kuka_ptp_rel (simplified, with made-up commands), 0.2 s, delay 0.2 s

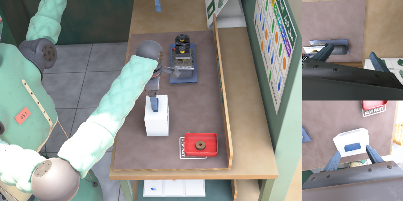R joints 111 19 -91 103 -69 91 69, 653 114 164, 0 0 -100, 26 -97 0, 78. L joints 16 113 -1 111 117 -96 19, 533 619 238, 0 0 -100, 0 100 0, 110. Torso joints 474. Camera 1005 -724 1125, -27 62 -73, 95 31 -9

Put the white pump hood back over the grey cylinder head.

R: PTP_REL {A1 -0.61, A2 0.11, A3 -0.45, A4 0.58, A5 -0.74, A6 -0.62, A7 0.30}
L: PTP_REL {A1 0.08, A2 -0.01, A3 -0.04, A4 0.03, A5 0.00, A6 -0.02, A7 0.01}
